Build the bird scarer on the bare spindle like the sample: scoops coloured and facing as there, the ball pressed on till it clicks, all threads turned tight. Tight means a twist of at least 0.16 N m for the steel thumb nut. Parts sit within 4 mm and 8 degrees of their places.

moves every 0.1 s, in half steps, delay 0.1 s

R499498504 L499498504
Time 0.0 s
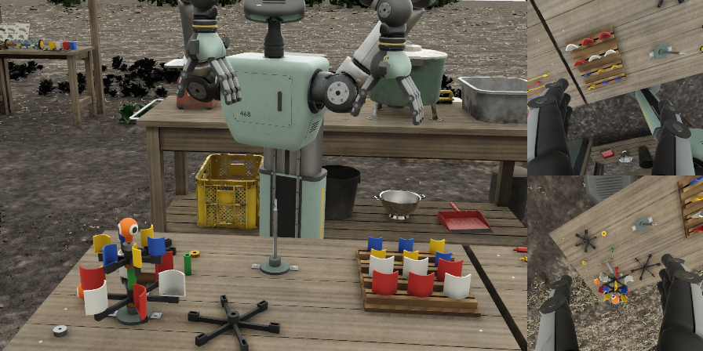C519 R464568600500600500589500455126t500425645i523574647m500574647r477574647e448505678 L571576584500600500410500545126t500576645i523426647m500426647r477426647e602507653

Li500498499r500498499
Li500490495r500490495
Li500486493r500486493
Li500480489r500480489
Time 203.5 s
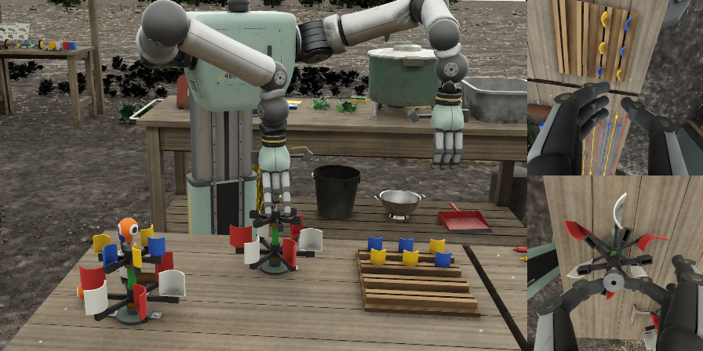C519 R506634594504600499506499400022t500478629i523585641m500517631r477585641e445525572 L611609600500600500500500600017t500518645i523484647m500483647r477484646e614519671

hold
hold
R499498502
hold
hold
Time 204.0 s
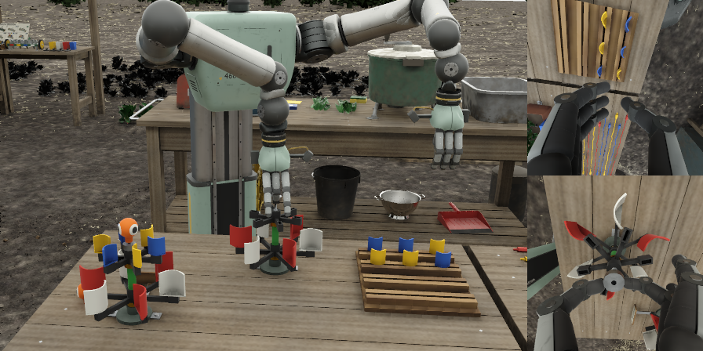C519 R507634594504600499506499400022t500478629i523585641m500517631r477585641e445525572 L611609600500600500500500600017t500518645i523484647m500483647r477484646e614519671

R499508502
R499518502
R499522502i500499501r500499501
R499520502i500497502m500493497r500497502
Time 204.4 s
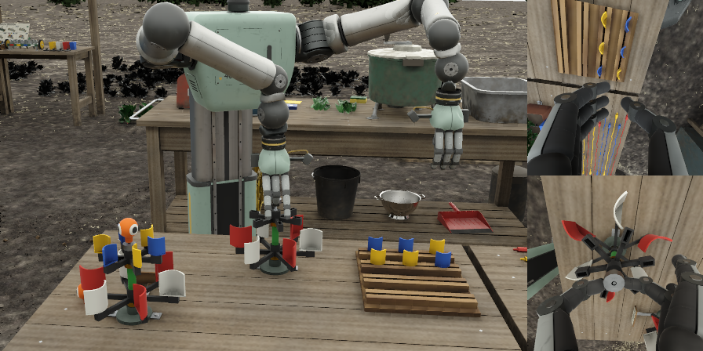C519 R506637594504600499506499400022t500478629i523585641m500517631r477585641e445527572 L611609600500600500500500600017t500518645i523484647m500483647r477484646e614519671

R499514502t500505498i500495503m500492496r500496503
R499508502i500495503m500491496r500495503
Rt500506498i500496502m500490495r500496502
Ri500497501m500489495
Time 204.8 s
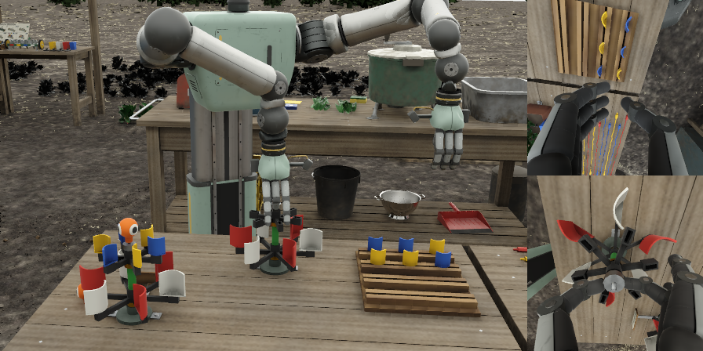C519 R506639594504600499506499400021t500478629i523580644m500517630r477580645e446529572 L611609600500600500500500600017t500518645i523484647m500483647r477484646e614519671

hold
Rt500506497r500499500
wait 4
R499500502500536500500
R499500502500576500500
R499500502500600500500
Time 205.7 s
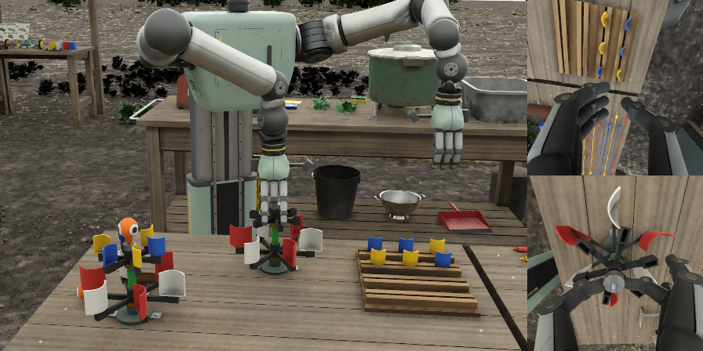C519 R506640595503600498480499402021t500478628i523578645m500517630r477578645e446531571 L611609600500600500500500600017t500518645i523484647m500483647r477484646e614519671

R499500502498608501500e506516498
R499500502498612501500
R499500502498614501500
R498500501500612500500
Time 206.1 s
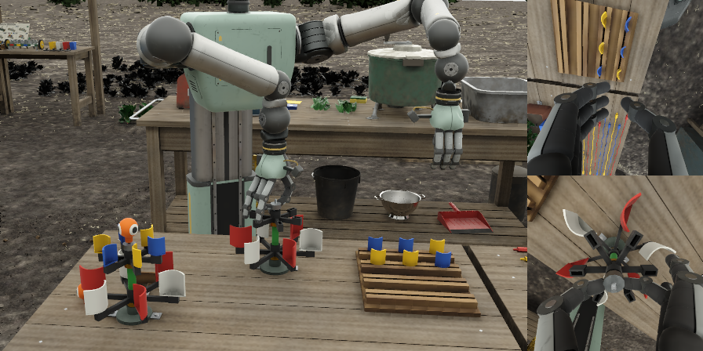C519 R506640595501600496421499438021t500478628i523578645m500517630r477578645e447534571 L611609600500600500500500600017t500518645i523484647m500483647r477484646e614519671

R498500501500614500500
R496500499498612501500e511498503
R496500499498612501500e514490504
R496498499499614502500e511490503
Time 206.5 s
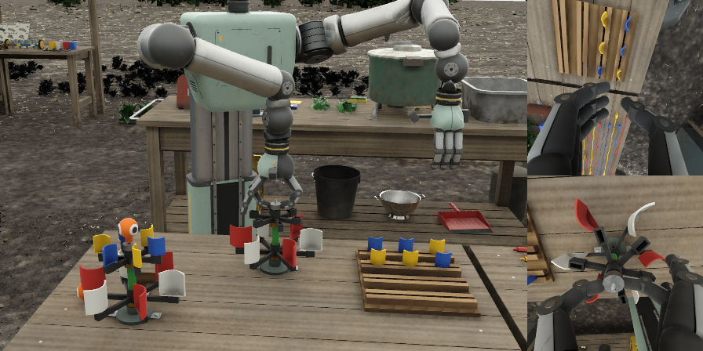C519 R507640595499600496401499516021t500478628i523578645m500516630r477578645e448537571 L611609600500600500500500600017t500518645i523484647m500483647r477484646e614519671

R496500499500614500500e505492503
R493500498498612501500e502498501
R493498498498614501500e502496501
R493500498501612502500
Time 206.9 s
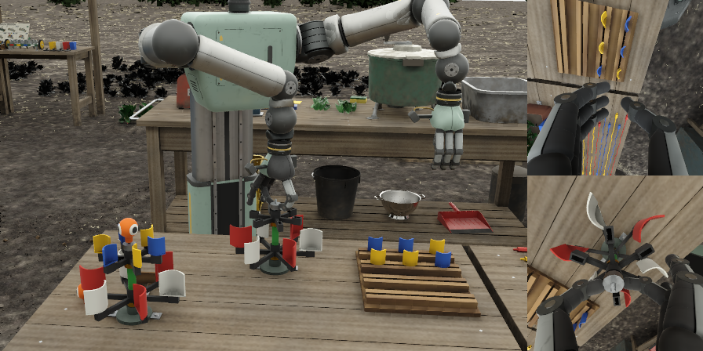C519 R507640595497600499446499584021t500478628i523578645m500516630r477578645e449535571 L611609600500600500500500600017t500518645i523484647m500483647r477484646e614519671

R492500500500614500500e488516495
R492500500498614501500e493500498
R490500501499612502500e496498499
R490500501501612502500e486514496
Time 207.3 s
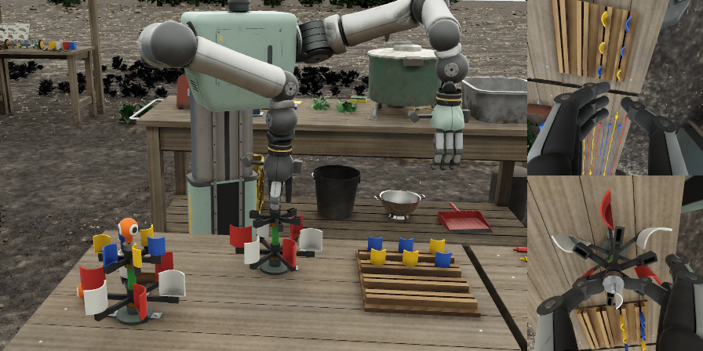C519 R508640595497600502526499596021t500478628i523578645m500516630r477578645e448536571 L611609599500600500500500600017t500518645i523484647m500483647r477484646e614519671

R492500502500612500500e479522492
R490500503498614501500e486506496
R490500503498614501500e489502497
R490500503498612501500e484514495
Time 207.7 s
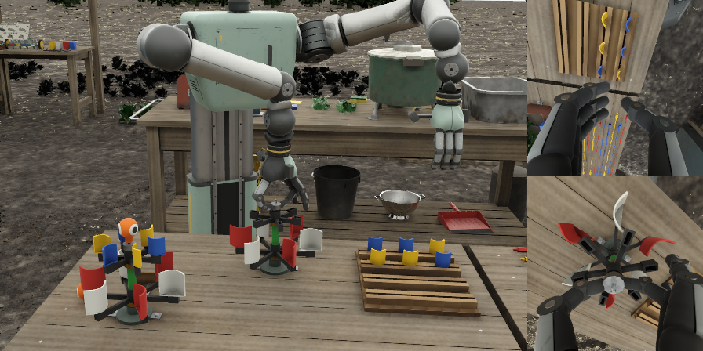C519 R508640595500600504589499546021t500478628i523578645m500517630r477578645e446538570 L611609599500600500500500600017t500518645i523484647m500483647r477484646e614518671

R491500505500612500500t500505498m500492496e482524495
R491500505500602500500t500501499m500497499e487524498
R493500504501588502500t500499500m500499500e491518497
R493500504501554502500m500499500
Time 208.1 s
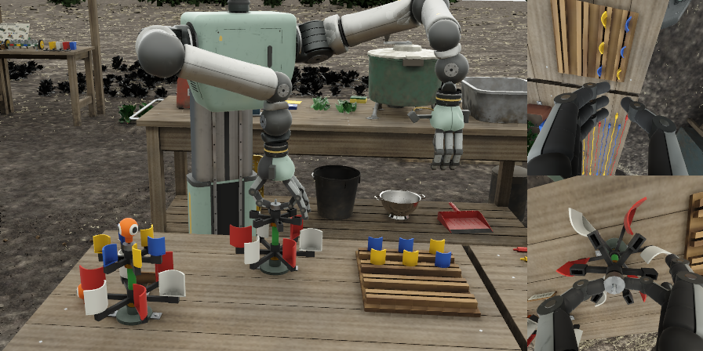C519 R507640594503600503593499463022t500478628i523578645m500518630r477578645e442542569 L611609600500600500500500600017t500518645i523484647m500483647r477484646e614519671

R495500504500520500500t500498500m500499500
Rm500500499
R494500502t500496500m500502500
Rt500493500i500508496m500508499r500508496
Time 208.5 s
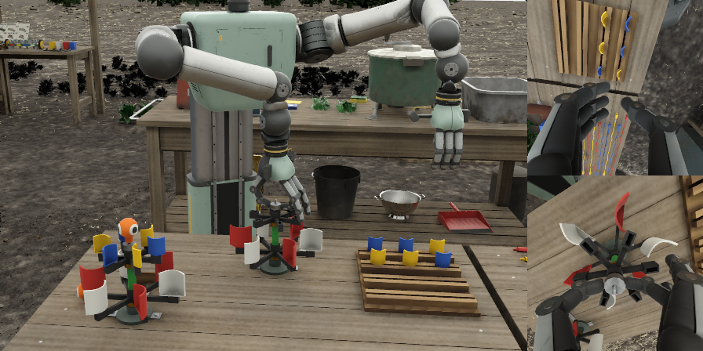C519 R507640595503600503589499455025t500477628i523578645m500519631r477578645e442542569 L611609600500600500500500600017t500518645i523484647m500483647r477484646e614519671

Rt500493501i500514493m500511500r500514492
Rt500496501i500514492r500514492
Ri500513491m500504500r500513492
Ri500512491m500499500r500510493
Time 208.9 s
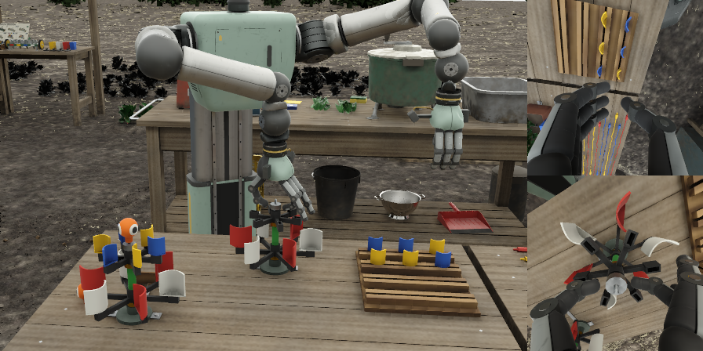C519 R507640595503600503589499455041t500471629i523591638m500529630r477591638e441543569 L611609600500600500501500600017t500518645i523484647m500483647r477484646e614519671

Rm500498500r500509494
Ri500506495r500507495
hold
R496498501500492500500
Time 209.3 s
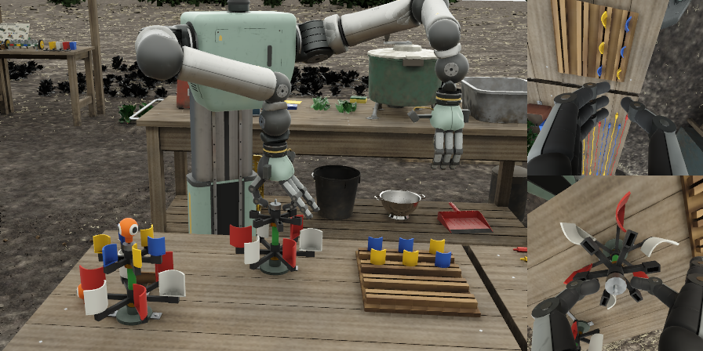C519 R507640595503600503589499455040t500470629i523601630m500528630r477602630e441543569 L611609600500600500500500600017t500518645i523484647m500483647r477484646e614519671

R498498501498460501500i500501499r500501499
R500500500498426501500
R502500499498404501500
R502498499498394501500e520474504
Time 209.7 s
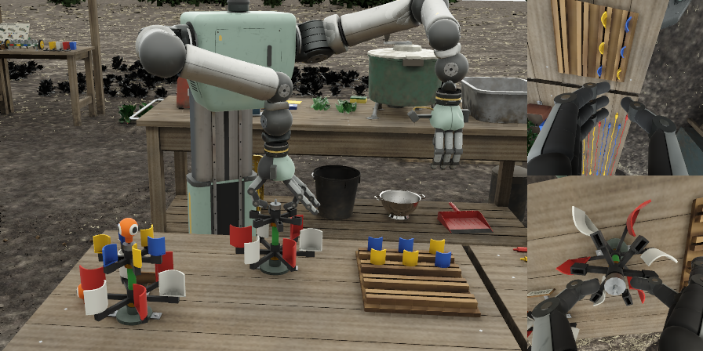C519 R507640595501600503600499492040t500470629i523602629m500528630r477601631e443541569 L611609600500600500500500600017t500518645i523484647m500483647r477484646e614519671

R502498501499390498500
R501500502499388498500
R499500502498388499500e517474507
R499498502498388499500
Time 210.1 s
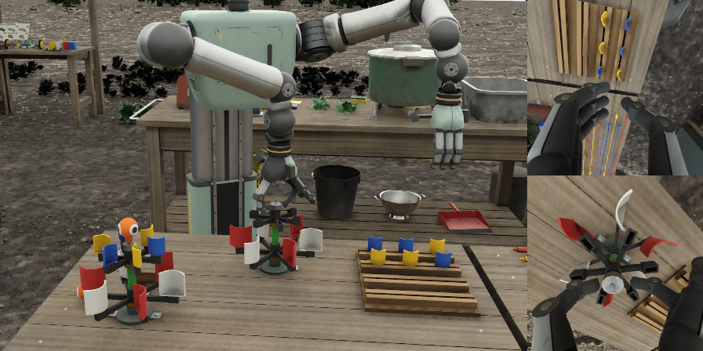C519 R508640595499600501574499568040t500470629i523602629m500528630r477601630e447537571 L611609600500600500500500600017t500518645i523484647m500483647r477484646e614518671

R499498502499392498500
R499498502501390498500e511476507
R499498502501390498500
R497498503500390500500
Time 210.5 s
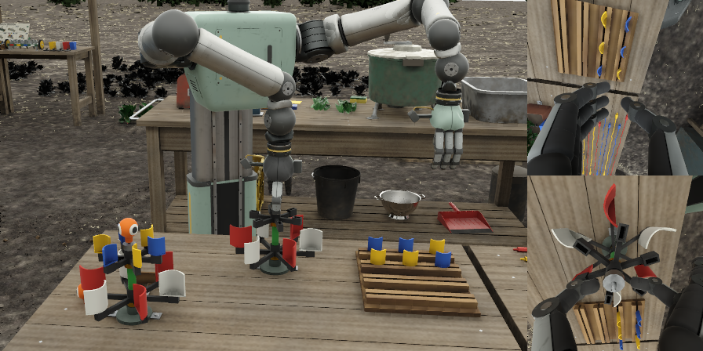C519 R509640595500600500500500600040t500470629i523602629m500528630r477601630e450531572 L611609600500600500500500600017t500518645i523484647m500483647r477484646e614518671

R495500504500390500500e514472510
R495498504502388499500
R495498504502388499500
R494498502500388500500
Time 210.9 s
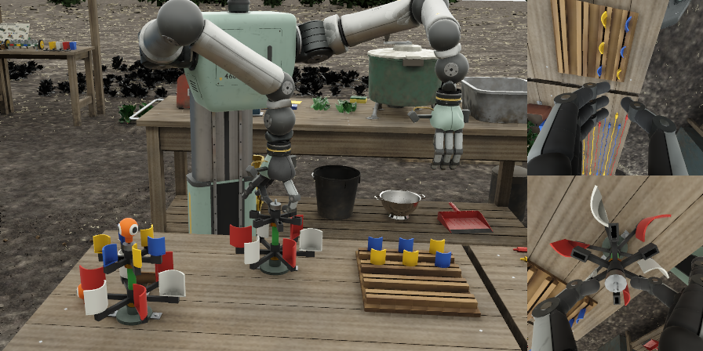C519 R508640595500600500420500560040t500470629i523602629m500528630r477601630e453523575 L611609600500600500500500600017t500518645i523484647m500483647r477484646e614519671

R496498501499388498500e514474512
R496498501502388499500
R494498502502390499500
R494498500502388499500t500502500m500498500
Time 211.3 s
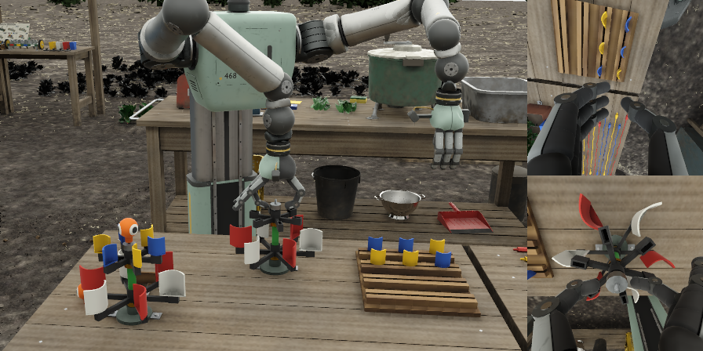C519 R508640596500600500400500491040t500470629i523602629m500528630r477601630e455519577 L611609600500600500500500600017t500518645i523484647m500483647r477484646e614519671

R494500500500388500500t500505500m500495500e506492505
R496498499500388500500t500505500
R496500499502390499500m500495500e497504497
R496498499502390499500t500503500m500495500
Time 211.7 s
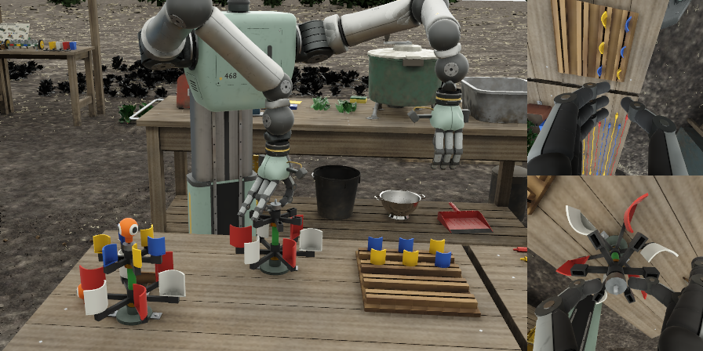C519 R507640595499600500448500415031t500474629i523602629m500523630r477601630e456516579 L611609600500600500500500600017t500518645i523484647m500483647r477484646e614519671

R496498499502400499500t500503500m500495500
R498498499500414500500t500503500m500495501
R498498501500450500500t500503499m500495500
Rt500499500m500499500
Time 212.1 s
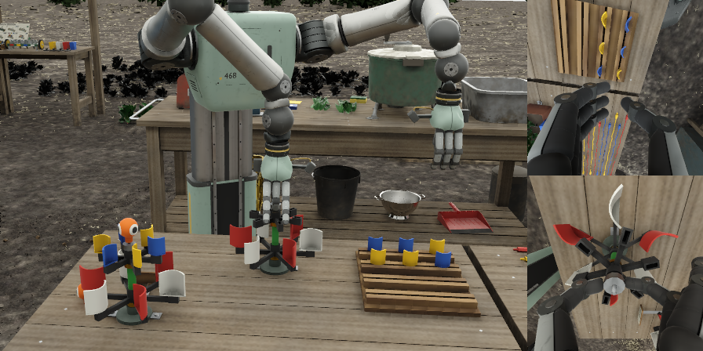C519 R507640595499600500503500400025t500476630i523602629m500519631r477601630e458514580 L611609600500600500500500600017t500518645i523484647m500483647r477484646e614519671

Rt500501498i500499501m500496497r500500499
Rt500504497i500495504m500492495r500497502
R497500503499508498500t500506497i500494505m500489494r500494505
R497498503499542498500i500494505m500490495r500494505
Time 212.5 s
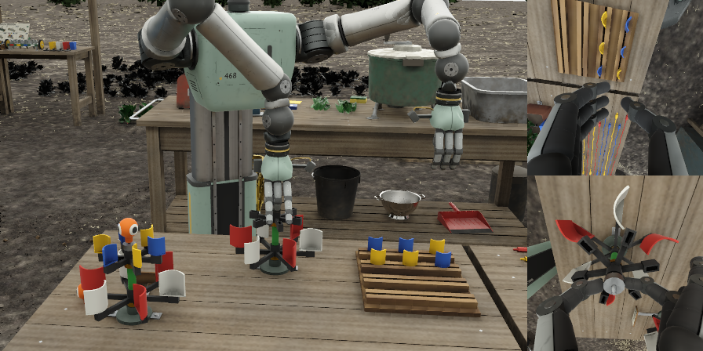C519 R507640595500600500503500400023t500477628i523599632m500518630r477596635e458514580 L611609600500600500500500600017t500518645i523484647m500483647r477484646e614519671

R497498505500578500500t500506498i500494505m500489496r500495504
R497498505500604500500i500493505
R498498507498612501500i500493504r500497502
R500498506498618501500i500493504m500489495
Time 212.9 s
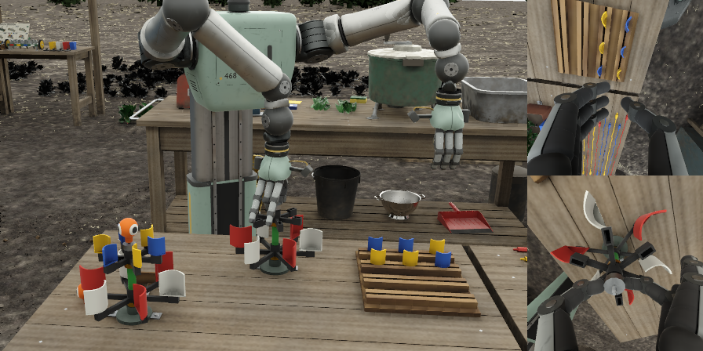C519 R507640595500600500447500415021t500478628i523592637m500518630r477591638e455517578 L611609600500600500500500600017t500518645i523484647m500483647r477484646e614519671

R502500508500618500500i500493504r500498501
R502500508500618500500i500493504r500498501e490528488
R504498507498616501500i500493504r500497502e495524491
R504498505498616501500i500494503r500496502e493526492
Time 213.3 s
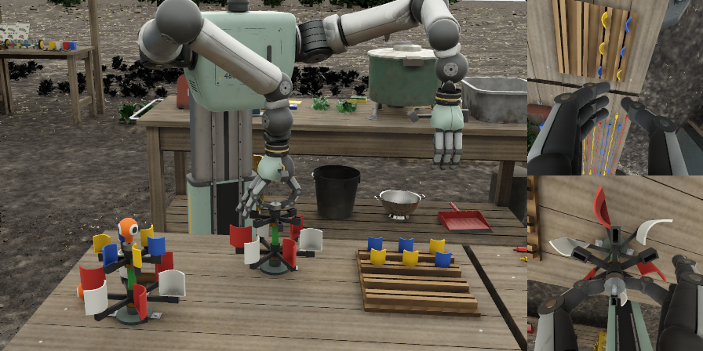C519 R507640595500600500401500484021t500479628i523584642m500518630r477588640e452524575 L611609599500600500500500600017t500518645i523484647m500483647r477484646e614519671

R506498505498620501500i500495503
R506498505498620501500
R505500503498618499500r500497501
R504500501498618499500r500496502e494526494
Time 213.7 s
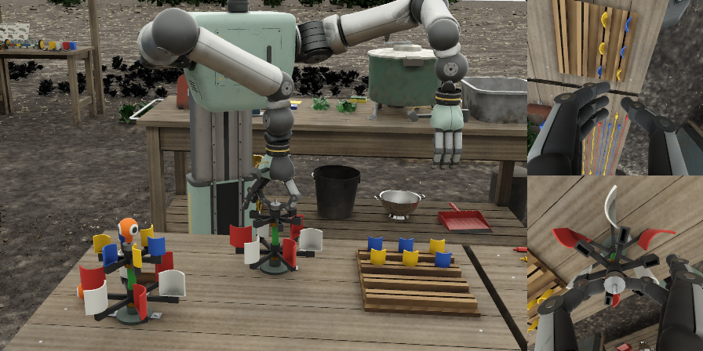C519 R508640595500600500432500573021t500479628i523579645m500518630r477584642e449531572 L611609600500600500500500600017t500518645i523484647m500483647r477484646e614519671

R504498501500620500500
R504498499500618500500i500499500r500496502
R504500499498620501500
R501500498498620501500e497522497
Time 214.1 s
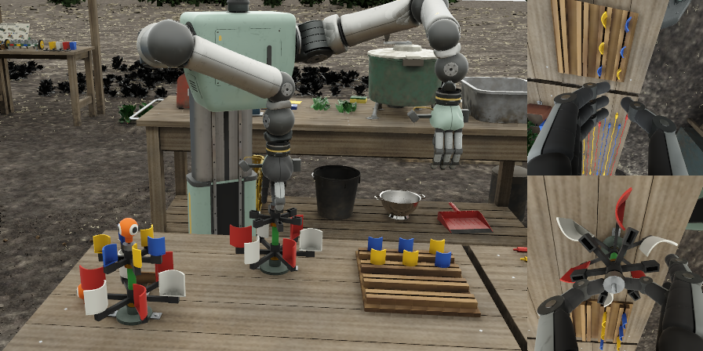C519 R508640595500600500501500600021t500479628i523578645m500517630r477580644e447536571 L611609600500600500500500600017t500518645i523484647m500483647r477484646e614519671

R501498498498618501500
R499498498498616501500e500506500
R499500498498620501500e500498500
R498498499498620501500
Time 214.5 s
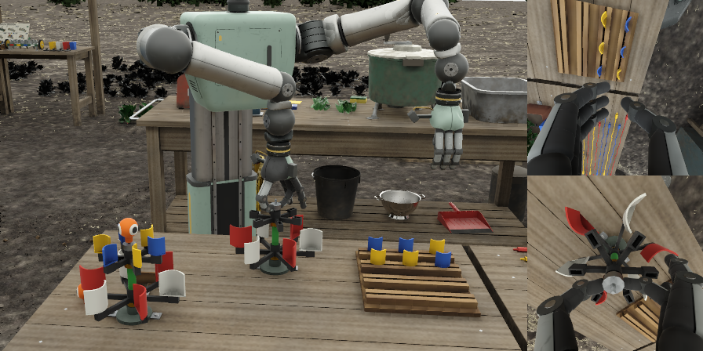C519 R508640594500600500584500554021t500478628i523577645m500516630r477579645e447539570 L611609600500600500500500600017t500518645i523484647m500483647r477484646e614519671

R496498501500618500500e498498499
R496500501500616500500e500494500
R494500502498614501500t500504499m500494497r500499500
R495498504498606501500t500501500m500498499r500499500
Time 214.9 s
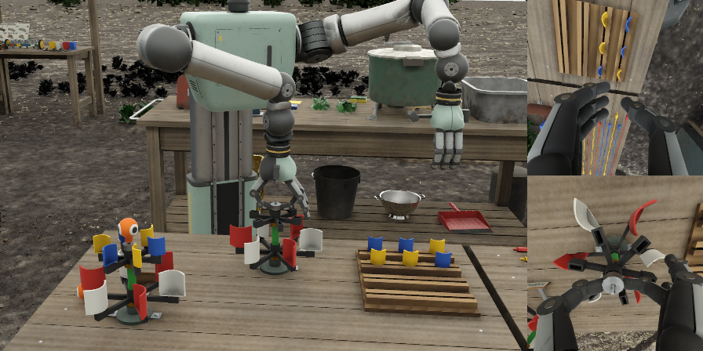C519 R508640594500600500598500481021t500478628i523577645m500516630r477579645e446539570 L611609600500600500500500600017t500518645i523484647m500483647r477484646e614519671

R495498504500590500500t500499500m500500501r500501500e496518499
R497500503500550500500m500501500r500501500
Rt500499500
R497500503500502500500t500499499
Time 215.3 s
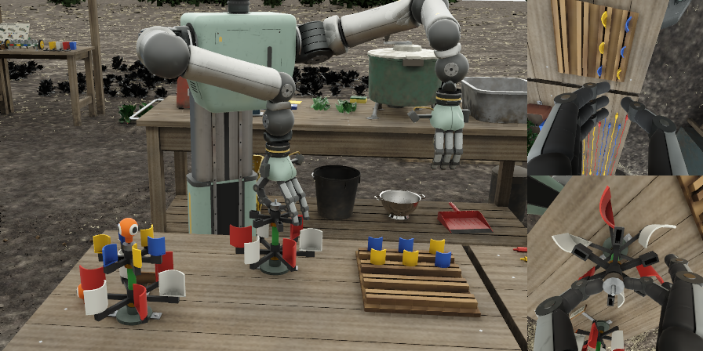C519 R507640594500600500575500434024t500476629i523577645m500518630r477579645e445542570 L611609600500600500500500600017t500518645i523484647m500483647r477484646e614519671

Rt500496500m500503500
R496498501t500492500i500509495m500509500r500509495
R496498501500492500500i500514492m500512500r500514492
R498498501499460498500t500496500i500514492m500508500r500517489
R500498500499424498500t500499500i500516489m500503500r500513491
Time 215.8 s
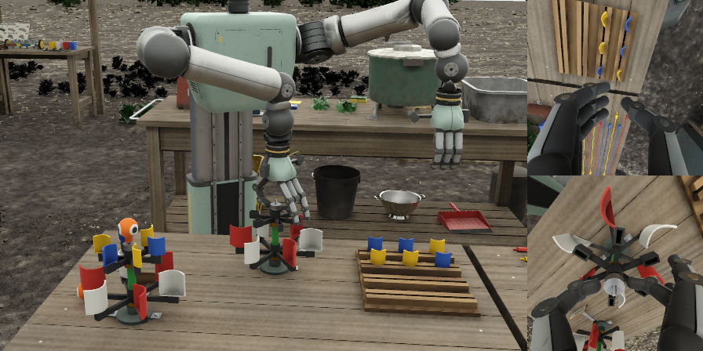C519 R507640594500600500577501436036t500471629i523584642m500525630r477586642e445542570 L611609600500600500500500600017t500518645i523484647m500483647r477484646e614519671

R500498500500402500500i500512491r500511492e511478503
R500498500500392500500i500510493r500507494
R500500500500388500500
R501500502502386499500i500503498r500502498e510476505
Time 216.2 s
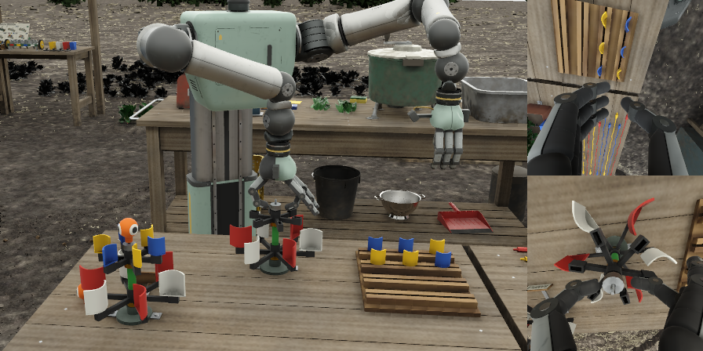C519 R508640594500600500600500497041t500470628i523600631m500528630r477600631e447538570 L611609600500600500500500600017t500518645i523484647m500483647r477484646e614518671

R499498502502384499500
R499496502502386499500r500501499
R499498502502386499500e512474507
R499500502501388498500
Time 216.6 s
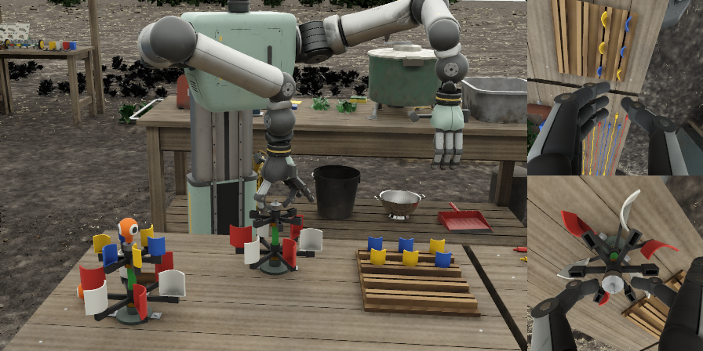C519 R508640594500600500560500580041t500470628i523603629m500528630r477602629e449532572 L611609600500600500500500600017t500518645i523484647m500483647r477484646e614519671

R499498502499386498500
R497498505500388500500e516474510
R497498503500388500500
R497498505502386499500
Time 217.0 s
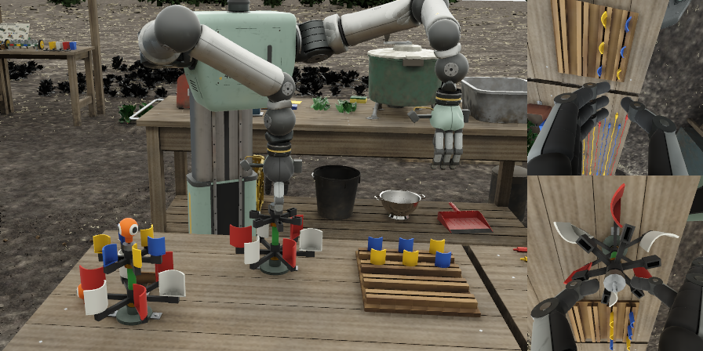C519 R508640595500600500490500599041t500470628i523603629m500528630r477602629e452527573 L611609600500600500500500600017t500518645i523484647m500483647r477484646e614519671

R495498504502386499500e512474511
R494498502502386499500
R494498502502388499500
R494498502499386498500e515472514
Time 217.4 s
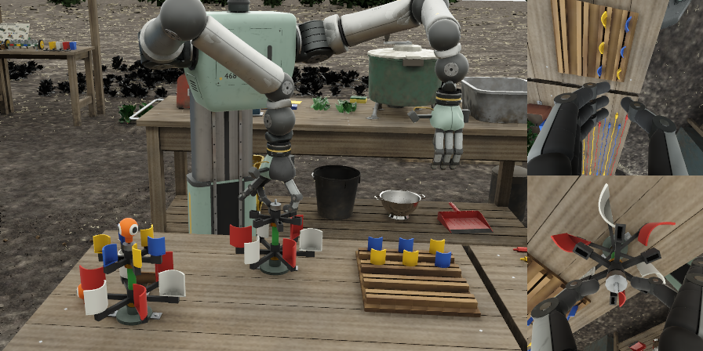C519 R508640595500600501413499549041t500470628i523603629m500528630r477602629e455520576 L611609600500600500500500600017t500518645i523484647m500483647r477484646e614519671

R494500502499388498500
R496498501502388499500e509488508
R494498502502388499500e501496502
R494498500500388500500t500503500m500498500e500500500
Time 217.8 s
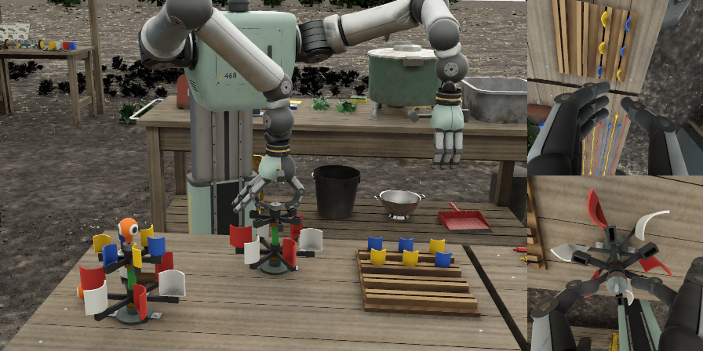C519 R508640596500600500406500467041t500470628i523603629m500528630r477602629e457516579 L611609600500600500500500600017t500518645i523484647m500483647r477484646e614519671

R494500500500388500500t500506500m500495500e499504498
R496500499502384499500e499504498
R498498499502386499500m500495500e497504497
R498498499502388499500m500495500
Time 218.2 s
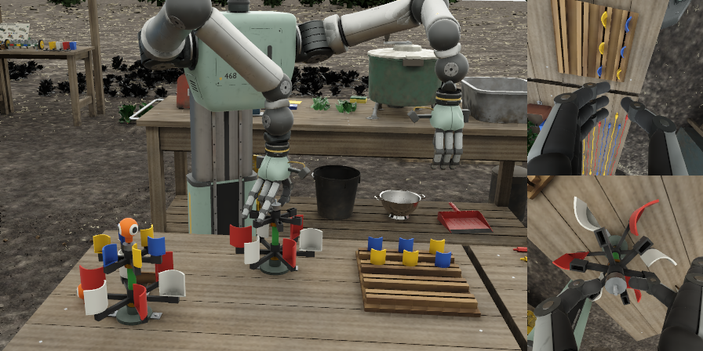C519 R507640595500600500452500412034t500474629i523603629m500525630r477602629e456516578 L611609600500600500500500600017t500518645i523484647m500483647r477484646e614519671

R498498499500398500500t500502500m500495500
R498498499499414498500t500502500m500495500
R496498501500452500500t500503500m500495500
R496498501500484500500t500504500m500495500
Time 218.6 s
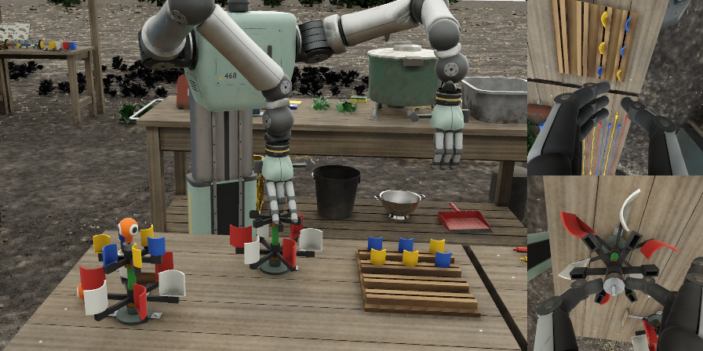C519 R507640595500600500530500405025t500476629i523603629m500519630r477602629e458513580 L611609600500600500500500600017t500518645i523484647m500483647r477484646e614519671

Rt500504500m500501500
Rt500501499m500497498r500500501
R498500501500510500500t500503498i500497502m500493497r500497503
R498500501500542500500t500505497i500494505m500489495r500494505
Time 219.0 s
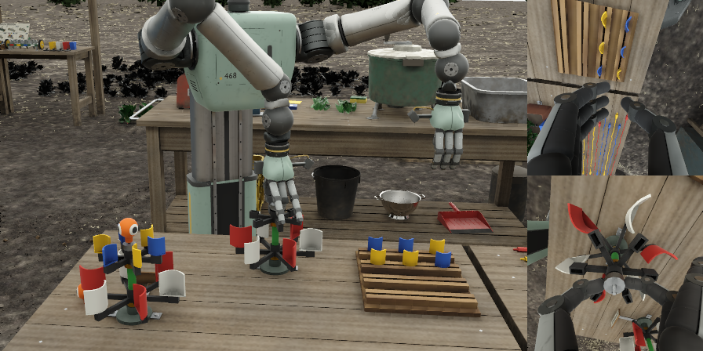C519 R507640595500600500532500405023t500478629i523603629m500519631r477603629e458513580 L611609600500600500500500600017t500518645i523484647m500483647r477484646e614519671

R497500503500576500500i500494505r500494505
R497498505500598500500t500506497i500494505m500489495r500494505
R498498507498610501500i500494505r500494505e490526486
R498498507498614501500i500493505r500493505
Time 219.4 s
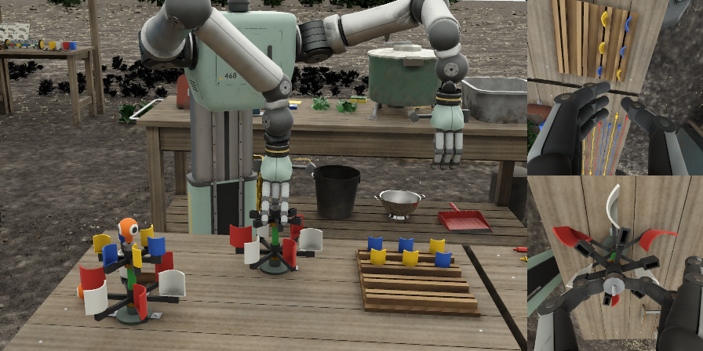C519 R507640595500600500484500401021t500478628i523597634m500517630r477597634e456517578 L611609600500600500500500600017t500518645i523484647m500483647r477484646e614519671

R500498506498614501500i500493505r500493505
R502498506498612499500r500493504e490526488
R502500508499612498500i500495503r500493504
R504498507500614500500
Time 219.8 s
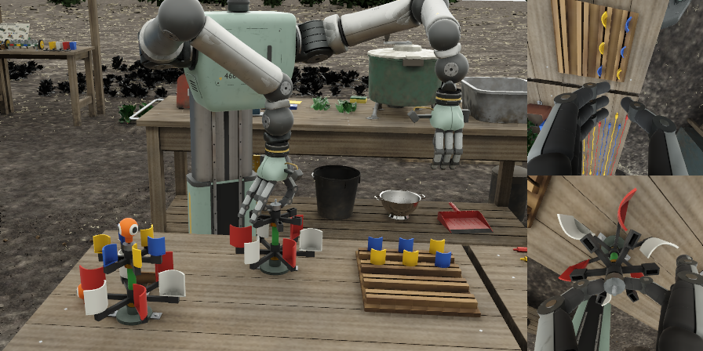C519 R507640595500600500411500455021t500479628i523589640m500518630r477588640e452524574 L611609600500600500500500600017t500518645i523484647m500483647r477484646e614518671

R504498505500614500500t500505498r500494503e493528492
R506500505498614501500i500497501r500495503
R506498505498614501500
R506498505498614501500i500497502r500496501
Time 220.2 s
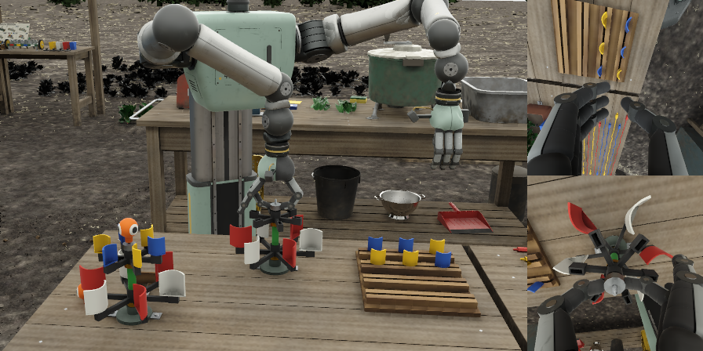C519 R507640595500600500404500528021t500479628i523585642m500518630r477582643e450528573 L611609600500600500500500600017t500518645i523484647m500483647r477484646e614519671

R507500502498612499500i500495502r500499500e496524495
R507500502498614499500r500499500
R507498502500616500500i500498501r500499500
R504498501500616500500i500498501e494526495
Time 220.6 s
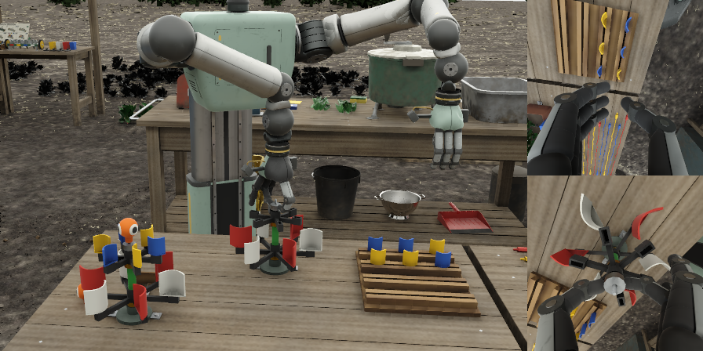C519 R508640595500600500457500590021t500479628i523580644m500517630r477579644e448534571 L611609600500600500500500600017t500518645i523484647m500483647r477484646e614519671

R504500499498614501500
R504498499498614501500
R502498499498614501500e500510500
R501500498498614501500e504492501
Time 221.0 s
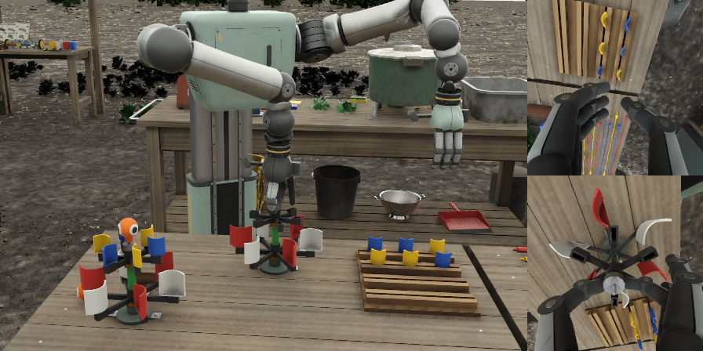C519 R508640595500600500540500592021t500479628i523578645m500517630r477577645e446540570 L611609600500600500500500600017t500518645i523484647m500483647r477484646e614518671

R499498498498612501500
R499498498498614501500e500500500
R498500499498614501500e502494501
R496498501498614501500
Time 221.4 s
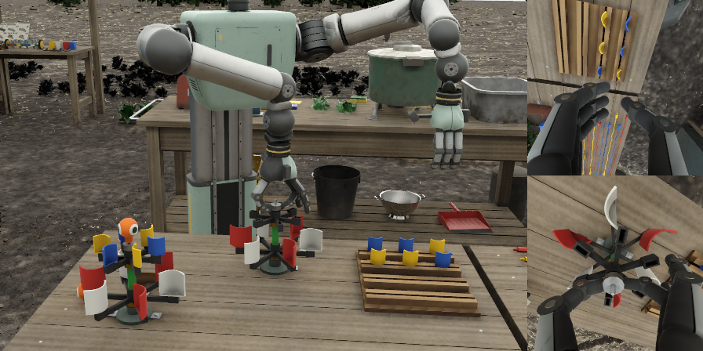C519 R508641594500600500595500531021t500478629i523578645m500516630r477577645e446539570 L611609600500600500500500600017t500518645i523484647m500483647r477484646e614519671

R496498501498612501500t500504498m500493497e495516497
R496500501499604498500t500501499m500498499
R497498503499588498500t500499500m500501500e498492501
R497498503500550500500
